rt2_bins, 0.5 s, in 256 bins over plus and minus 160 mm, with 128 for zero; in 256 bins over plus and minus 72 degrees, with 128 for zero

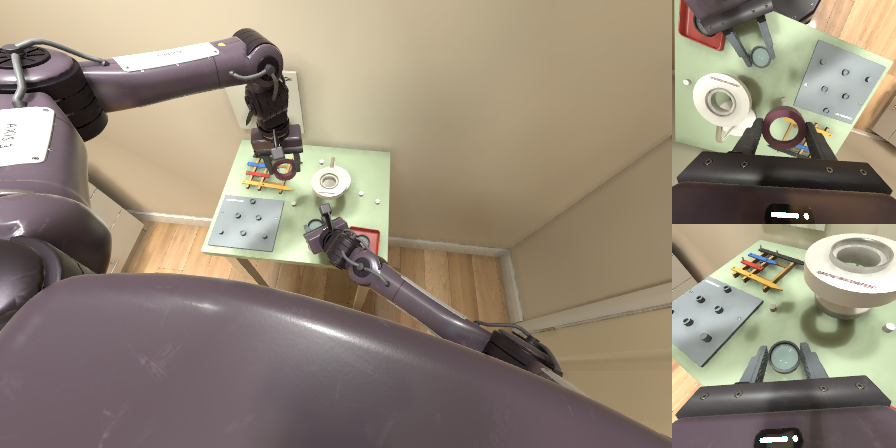R 459 196 44, 52 56 -65, 74 -68 0, 46. L 522 296 190, 0 0 -100, -43 90 0, 59. Camera 118 23 759, 45 15 -88, 31 -95 0

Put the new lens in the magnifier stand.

0 123 96 202 128 128 122 172 128 128 128 128 128 128 140
